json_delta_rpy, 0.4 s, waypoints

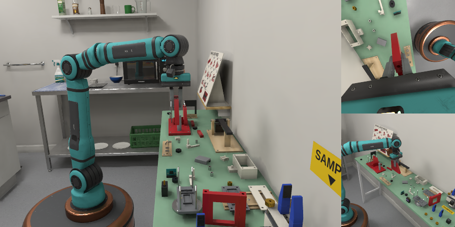R 599 -192 248, 0 -1 -100, -99 -17 0, 18. Camera 761 -1204 490, -17 95 -26, 98 17 -3

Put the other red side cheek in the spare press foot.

{"arm": {"position": {"x": -36.8, "y": 167.1, "z": 11.0}, "rotation": {"roll": 0.6, "pitch": 0.2, "yaw": 0.5}, "grip": 0.00}}
